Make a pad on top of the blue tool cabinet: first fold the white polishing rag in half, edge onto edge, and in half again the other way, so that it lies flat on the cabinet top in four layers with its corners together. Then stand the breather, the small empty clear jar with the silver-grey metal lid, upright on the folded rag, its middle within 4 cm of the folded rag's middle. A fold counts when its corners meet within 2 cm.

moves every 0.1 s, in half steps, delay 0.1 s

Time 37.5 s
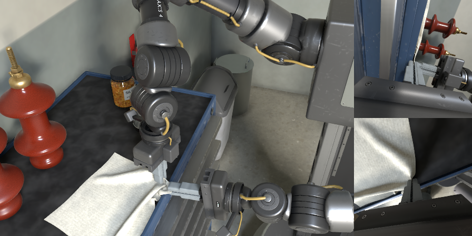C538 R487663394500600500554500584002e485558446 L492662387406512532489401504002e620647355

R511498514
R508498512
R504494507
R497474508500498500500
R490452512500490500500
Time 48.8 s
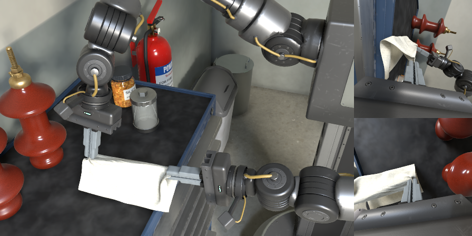C538 R449647399481596481407489536002e485558466 L492646384406512532489401504002e619634348

R513538537500494489500 L513526543500496500500
R512536536499494490500 L510524543500496500500e501522510
R512538533499496490500 L510526540500496500500e500520511
R510536529500496492500 L512526536500496500500e500522511
R508532523 L510524529e500522511
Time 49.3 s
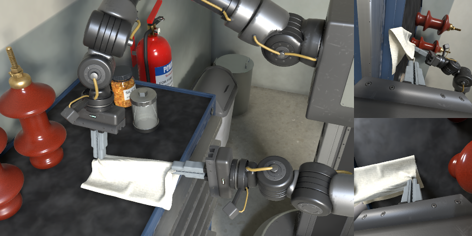C538 R451656407490597480405497532002e483565474 L495652394405512529488401504002e620639350

R507530516 L508524523500498500500e500520511
R505526511501500499500 L506522519
R504524510 L505520514
R503514506 L503512506
hold
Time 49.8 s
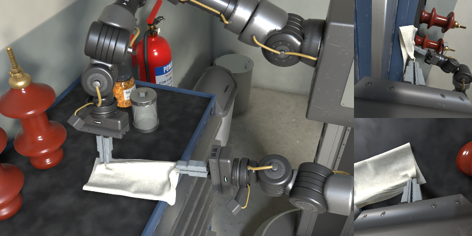C538 R453664411494598481405500531002e481569476 L497658400405512527488401503002e620644353

hold
hold
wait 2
R499500499
L501500499
hold
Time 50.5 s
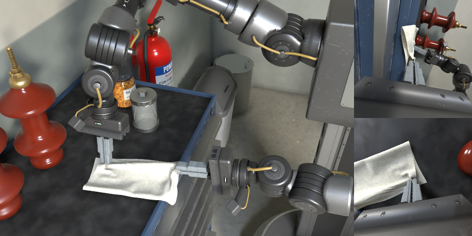C538 R453664411494598481405500531002e481570476 L497659400405512527488401503002e620645353

hold
hold
R500468492498502507500 L499472487500502500500
R498436483498504513500 L497442476500504500500
R499412479501506516500 L498422469500506500500
R501408483502506514500 L501416472500506500500
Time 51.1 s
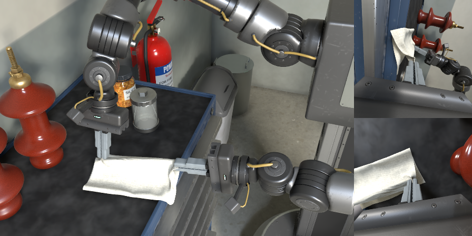C538 R452656409488597480406495533002e483566476 L496652397405512529488401504002e620641351

R503404494501504513500 L503410486500506500500
R505406509500502508500 L506410503e498438480
R509404524500502506500 L509408522e493438487
R515404533 L513410532e493444493
R516406537500500503500 L516410537e492446497
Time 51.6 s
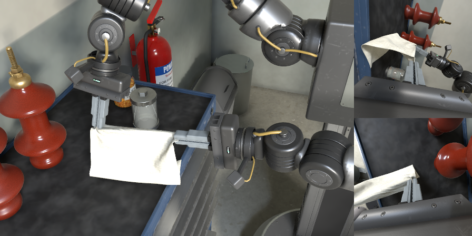C538 R453631410479596481408486536002e493551478 L497629396406512532488401504002e619626345

R516406537 L516410537e493446498
R514408536503500503500 L516412537e489444505
R512418533503500503500e533478524 L513422534e491448505
R507466516e502508517 L508472517e497480503
R499518496e481522504 L497522494e503516497
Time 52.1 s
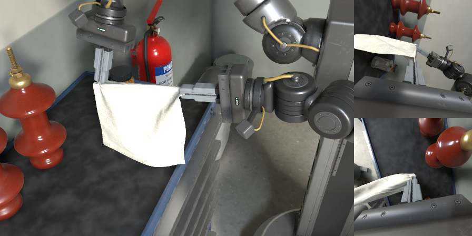C538 R457609419476595481408484535002e505541486 L501608405406512532489401504002e617612346

R487546471e471518481 L485546467e507532493
R480550453500500500500e469516464 L480548450e512530492
R479548443 L481544441e512528492
R481546441 L481540441e509522495
R479548443 L481540441e506522497
